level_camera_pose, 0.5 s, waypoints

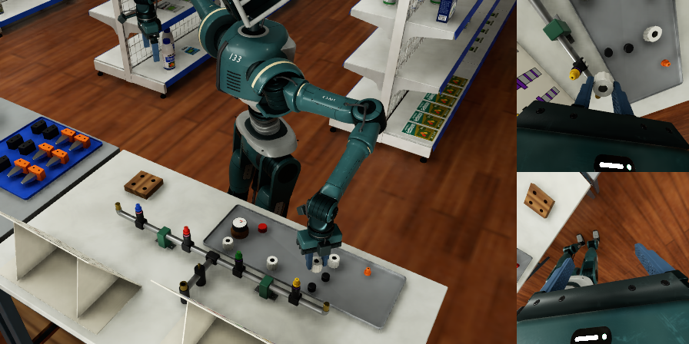R -381 901 1747, 0 100 0, -44 0 90, 110. L 172 1123 943, 1 100 -1, 96 0 28, 33. Base. Camera 2127, 1 65 76, 100 -1 0
R405725687500600500456500590110 L543781486501600499596500528033 B500500500

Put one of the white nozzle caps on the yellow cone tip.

L527780483500600500582500557021
